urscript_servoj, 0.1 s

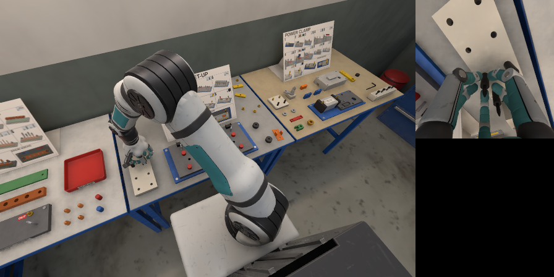R joints -31 38 104 0 38 24, 509 276 62, -1 -1 -100, 99 12 -1, 27, tips 0 -21 147, 21 -7 147, 13 17 147, -13 18 147, -21 -7 147. Torso joints 740. Base. Head -23 55. Camera 9 161 825, 52 -23 -82, -40 -92 0
servoj([-0.5491, 0.6633, 1.8206, -0.0010, 0.6636, 0.4246])
rq_move(211)
set_thumb([0.000, -0.021, 0.147])
set_index([0.021, -0.007, 0.147])
set_middle([0.013, 0.017, 0.147])
set_ring([-0.013, 0.018, 0.147])
set_little([-0.021, -0.007, 0.147])
set_torso([0.740])
set_base([0.000, 0.000, 0.0000])
set_head([-0.4090, 0.9677])

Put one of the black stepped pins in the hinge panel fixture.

servoj([-0.5486, 0.6799, 1.8192, -0.0008, 0.6441, 0.4239])
rq_move(226)
set_thumb([0.000, -0.015, 0.147])
set_index([0.016, -0.005, 0.147])
set_middle([0.010, 0.013, 0.147])
set_ring([-0.010, 0.014, 0.147])
set_little([-0.017, -0.005, 0.147])
set_base([0.000, 0.000, 0.0006])
